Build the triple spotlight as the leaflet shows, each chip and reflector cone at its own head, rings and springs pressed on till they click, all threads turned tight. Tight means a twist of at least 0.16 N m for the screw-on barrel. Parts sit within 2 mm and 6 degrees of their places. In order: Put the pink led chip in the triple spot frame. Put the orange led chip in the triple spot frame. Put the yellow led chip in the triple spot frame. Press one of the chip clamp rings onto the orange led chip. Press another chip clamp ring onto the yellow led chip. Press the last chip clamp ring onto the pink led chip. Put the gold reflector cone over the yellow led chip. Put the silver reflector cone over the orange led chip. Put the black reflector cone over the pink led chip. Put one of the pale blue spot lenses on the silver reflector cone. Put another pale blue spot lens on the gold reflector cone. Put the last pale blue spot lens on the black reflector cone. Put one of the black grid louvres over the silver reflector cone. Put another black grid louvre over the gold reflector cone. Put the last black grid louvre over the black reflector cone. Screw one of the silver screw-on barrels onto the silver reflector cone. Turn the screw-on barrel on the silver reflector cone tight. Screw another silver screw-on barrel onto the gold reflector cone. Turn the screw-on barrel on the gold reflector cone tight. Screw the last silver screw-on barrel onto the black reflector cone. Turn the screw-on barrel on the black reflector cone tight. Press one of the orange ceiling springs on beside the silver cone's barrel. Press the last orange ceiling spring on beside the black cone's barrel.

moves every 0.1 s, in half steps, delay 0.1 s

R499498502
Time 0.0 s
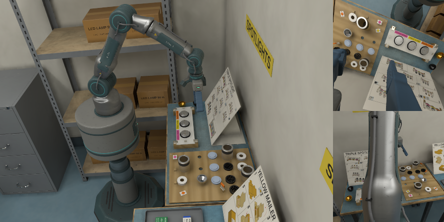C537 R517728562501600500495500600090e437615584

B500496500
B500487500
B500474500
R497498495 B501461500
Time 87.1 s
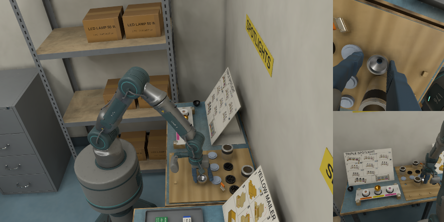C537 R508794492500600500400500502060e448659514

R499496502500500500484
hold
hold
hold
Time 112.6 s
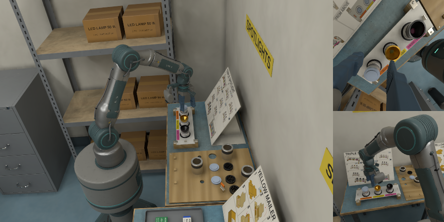C537 R498768601491600497411491456060e435654562

R533498395498538499500
R533498395497540500500
R533498395497542500500
R533498395498544499500
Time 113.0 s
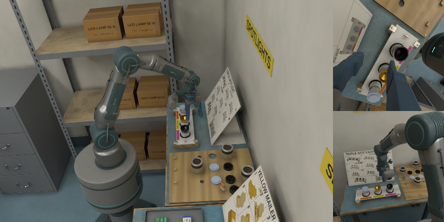C537 R506768580490600499402490482060e437653552

R533498395498546499500
R534496397498546499500
R534498397498546499500
R534498397499546502500
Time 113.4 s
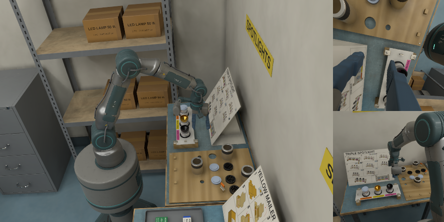C537 R513767559491600502402491515060e440653544

R534498397499544502500
R536500398498542499500
R533504398497540497500
R533512401498538499500
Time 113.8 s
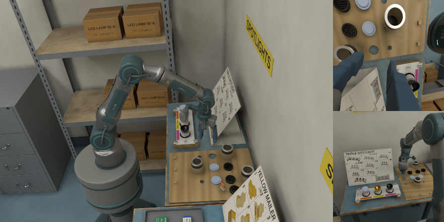C537 R521768537491599505411490545060e444654535

R530536411498536499500
R525562428497532500500
R515580453497526500500
R507584475498520499500
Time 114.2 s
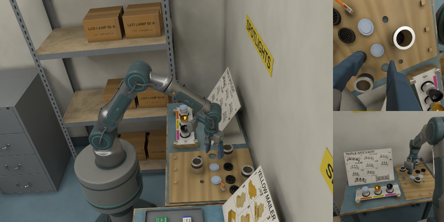C537 R527777520492599507425490566060e452660527

R500568490498512499500
R500546497
R500522500
hold
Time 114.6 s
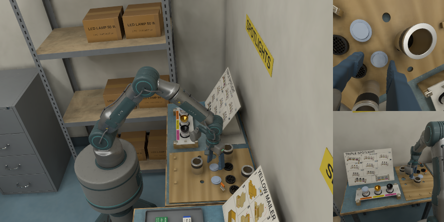C537 R527790517493599507431490571060e459665524

hold
hold
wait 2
R497498503
hold
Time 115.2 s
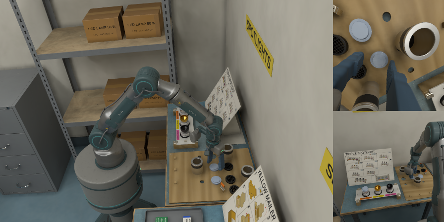C537 R527791517493600507430490571060e459666524

R497498503
hold
hold
R497506503
R496516502
